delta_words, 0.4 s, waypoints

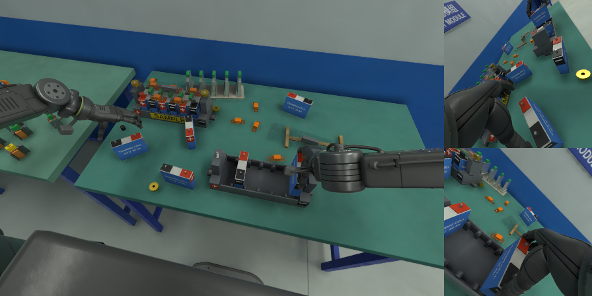R 217 487 268, 0 100 0, 21 0 98, 81, tips 14 -14 102, 19 96 101, 4 95 104, -10 88 102, -24 87 86. L -321 501 408, 0 100 0, -90 0 -43, 81, tips 13 23 96, 18 -101 96, 3 -102 98, -11 -102 94, -24 -98 77. Base. Head 12 55. Camera 1469, 0 82 57, 100 0 0

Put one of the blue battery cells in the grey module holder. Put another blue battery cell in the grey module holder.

R right 1 up 2 away 1 tipaway 0t498523503i499470506m501481502r500500500l500500500 L right 2 up 1 away 1t500501500i500500500r500501500 B500500500 E501500
